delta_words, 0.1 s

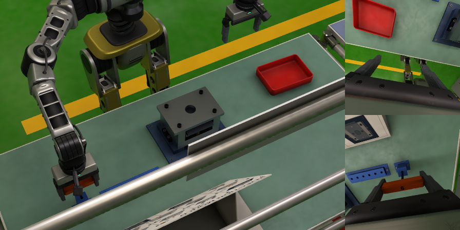R -235 1325 742, 0 100 -1, -88 0 -47, 89. L 248 1241 1281, 0 100 0, -89 0 -46, 110. Base. Camera 2374, 2 80 60, 100 -2 0

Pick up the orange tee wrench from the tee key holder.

R up 5 close 10 L right 0
